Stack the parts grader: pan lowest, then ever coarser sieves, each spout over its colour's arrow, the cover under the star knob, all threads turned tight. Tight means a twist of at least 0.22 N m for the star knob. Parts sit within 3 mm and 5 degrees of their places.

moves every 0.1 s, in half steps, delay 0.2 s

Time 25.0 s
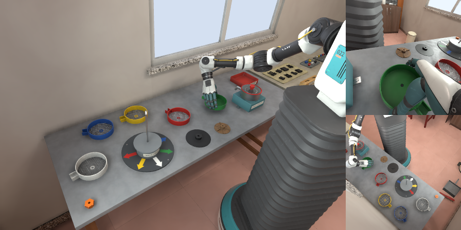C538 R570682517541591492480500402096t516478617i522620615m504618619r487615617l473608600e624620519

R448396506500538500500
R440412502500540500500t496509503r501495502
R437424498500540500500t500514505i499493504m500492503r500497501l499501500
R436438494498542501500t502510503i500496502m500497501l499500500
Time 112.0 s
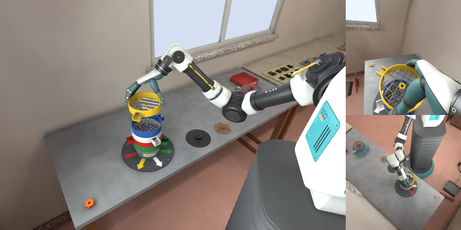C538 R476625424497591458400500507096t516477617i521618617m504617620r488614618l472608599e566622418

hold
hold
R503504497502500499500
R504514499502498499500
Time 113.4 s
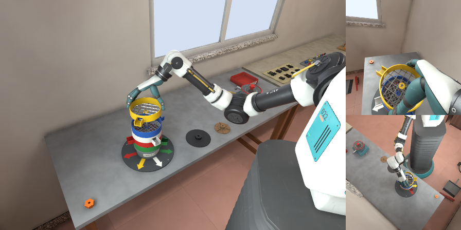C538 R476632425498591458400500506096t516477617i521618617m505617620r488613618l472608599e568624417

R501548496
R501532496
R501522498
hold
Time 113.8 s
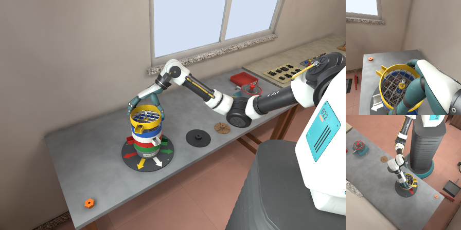C538 R476644425498591458400500506096t516478617i521618617m505617620r488614618l472608599e570628415

hold
hold
R501498498t501504502i499491504m501492502r501493502
R501496498t498501501i500497502m500497501r500498501
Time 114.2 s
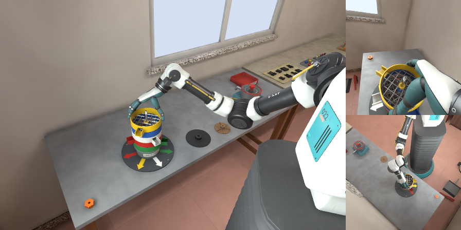C538 R476646425497591458400500506096t516478617i521619616m505617620r488614618l472608599e571628414

Rt497499499i500501499m500501499r500501499l500501499
Rt501498498i500503497m500504497r500504498l500503498
Rt501496497i500505496m500505496r500504497l500505496
Rt500488490i499510491m500510491r500518485l498515486
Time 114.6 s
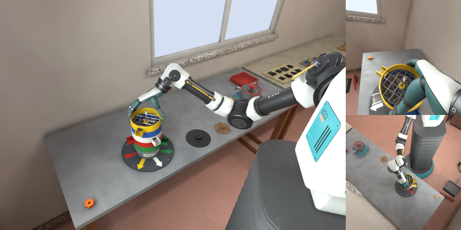C538 R476646425498591458400500506096t516475616i522620615m505619618r488616617l472609598e571628415

Rt496489488m499509491r500515487
Rt498493492m499507493r500510491l498510490
Rt499498498i500501499
R501478498t501508508i500488510m500489510r500487510l502490511
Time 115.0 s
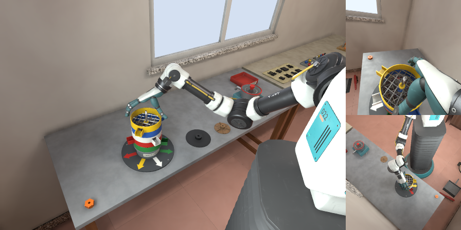C538 R476646425498591458400500506096t515464607i521629607m504629610r488631605l470623586e571628415

R501446498t500512510m500488510
R514428507502506499500i500488510m500487510r500487510l502489511
R536436519506516500500t500508505i500487508m500487508r500488508l501489509
R560464530510526499500t500505503i500487508m500487507r500488507l500489507
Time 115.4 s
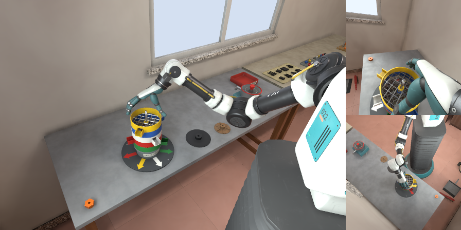C538 R476639425497591458400500506096t515472613i521620615m504620617r488620613l472614595e570627415

R578500535512532499500t500504503i500487507m500487505r499487505l500491506
R582528536512536497500t500504502i500487504m500488502r499488503l500492505
R579540533511536495500t500505503i500488502m500489501r500490501
R576544527511534495500t500508504i500488500m500488500r500487500l500495503
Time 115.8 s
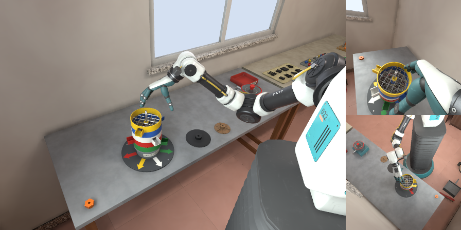C538 R488635432491594466403500525096t515479618i521605624m504605625r488606621l472603603e582627423

R572548522513534494500t500508504i500489500m500488500r500488500l501491504
R572550520512534493500t500511504i500489500m500488500r500488500l501490503
R569550517511534493500t500511502i500488500m500488500r500488500l500488502
R566550515511534493500t500509501i500490500m500489500r500489500l500490500
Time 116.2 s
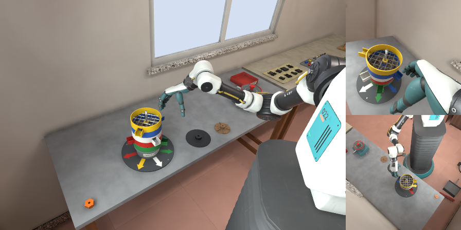C538 R505646439487597478414500550084t515489623i521587626m504588625r487589622l473590609e607629426

R564552516510536491500t500513500i500496500m500495500r500495500
R562552514510536489500t500512500i500497500m500497500r500497500
R559552513510536489500t500512500
R557550512510534489500t500512500
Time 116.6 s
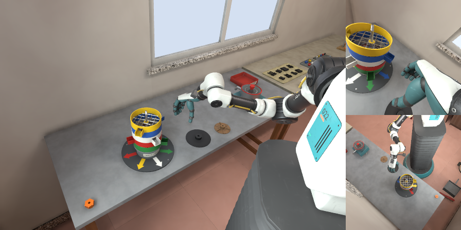C538 R517656443487598486427500568062t515502624i521579626m504579625r487579622l473580609e617630424

R557552512510534489500t500503500i500498500m500498500
R555552510507534488500t500507499i500495499m500497499
R550552509507536488500t500502500i500499500m500499500
R542554509505534488500t500510499i500497499m500499499
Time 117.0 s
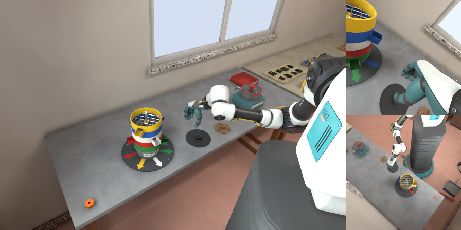C538 R530668447493600496448500585048t515513624i521575625m504576625r487578622l473580609e624635412

R533558506506528490500t500501500i500503500m500502500
R519548503504520493500
R508524500
hold
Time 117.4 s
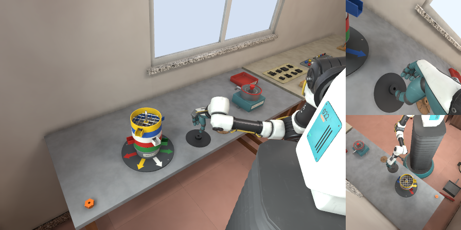C538 R537678448499600500464500593042t515519624i521575625m504576625r487578622l473580609e624639405

hold
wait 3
R496498499
hold
hold
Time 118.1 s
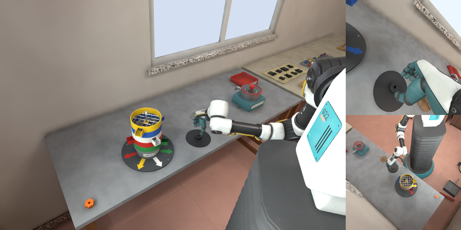C538 R538680449500600500467500594046t515517624i521577625m504577625r487578622l473580609e623640402

hold
R498526494499500498500
R498552492
R498558492
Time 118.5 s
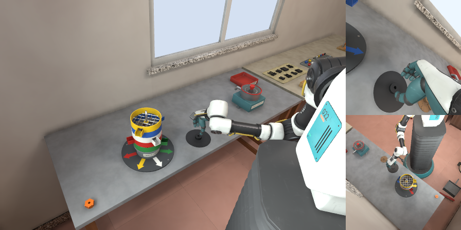C538 R537680449500600500467500594046t515517624i521577625m504577625r487578622l473580609e623640402

R499542496
R499522498
hold
hold
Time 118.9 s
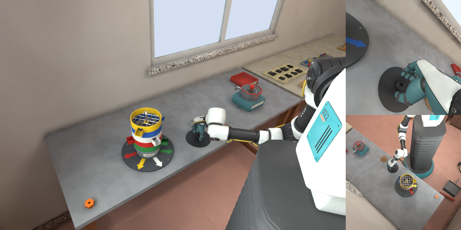C538 R537691448500600500467500594046t515517624i521577625m504577625r487578622l473580609e622642397

hold
Rt500505500i500496500m500496500r500495500l500494500
hold
Ri500496500m500496500r500495500l500494500
Rt500503500i500496500m500496500r500495500l500494500
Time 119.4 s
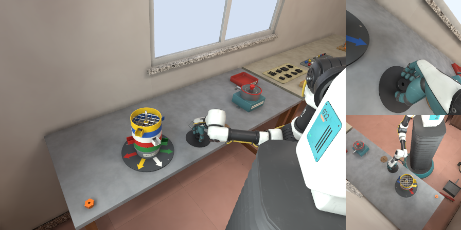C538 R537691448500600500467500594042t515519624i521575625m504576625r487576622l473577609e622642397

Rt500503500i500496500m500496500r500495500l500495500
Ri500496500m500496500r500495500l500495500
Rt500503500i500496500m500496500r500495500l500495500
Rt500503500i500496500m500496500r500495500l500495500
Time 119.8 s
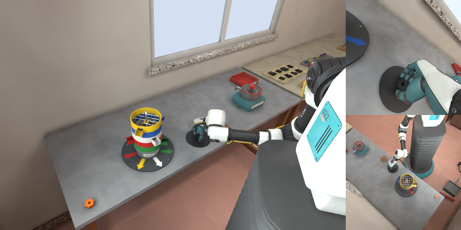C538 R537691448500600500467500594033t515523624i521570625m504571625r487570622l473570609e622642397

Rt500504500i500496500m500496500r500495500l500496500
Rt500499500i500496500m500501500r500495500l500496500
Rt500504499i500499500m499500500r500498500l500500501
Rt501512497i500496499m500498499l500501500
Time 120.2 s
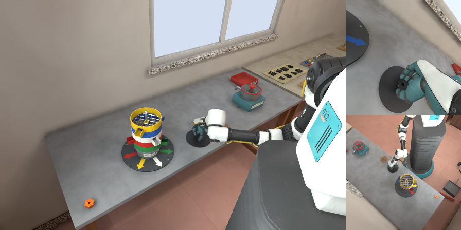C538 R537691448500600500467500594028t515524624i521566625m504567625r487564622l473564609e622642397

Rt501519496i500494498m500496499
Rt501513497i500494498
Ri500492498m500494499r500499500l500499500
hold
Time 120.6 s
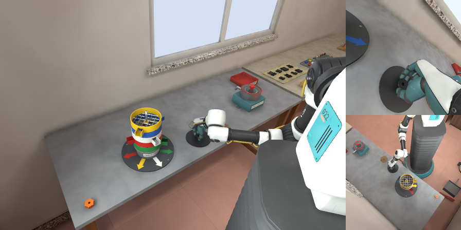C538 R537691448500600500467500594025t515527624i521566625m504568625r487562622l472564609e622642397

Rt500512497
hold
Rt501514497
R498494499t501514496i499492498m501494498
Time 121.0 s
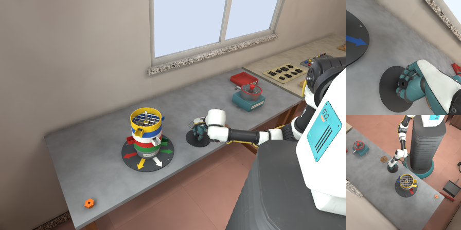C538 R537691448500600500467500594025t516527624i521565625m504568625r487561622l472564609e622642397

R498468499
R494438502500496500500t501515496
R479416508500490500500
R462406512500482500500i499491498
R449404518500478500500t501517495i499490497m500493497
